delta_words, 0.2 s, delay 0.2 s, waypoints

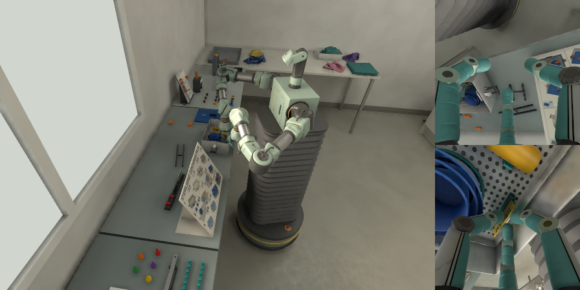R 83 1069 1410, 11 99 0, 97 -10 -20, 11, tips 0 -14 147, 10 7 146, -12 7 146. L 137 904 1110, 8 98 15, 2 15 -99, 54, tips 0 35 146, 30 -17 147, -31 -18 147. Base. Camera 1143, 1 63 78, 100 -2 0

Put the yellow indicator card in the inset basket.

R right 4 up 1 away 3 tipnear 2 tipright 7 open 1t500500500i501502500m500500500 L away 1 tipaway 0 open 1t500500501i500500500m500500500 B500501500
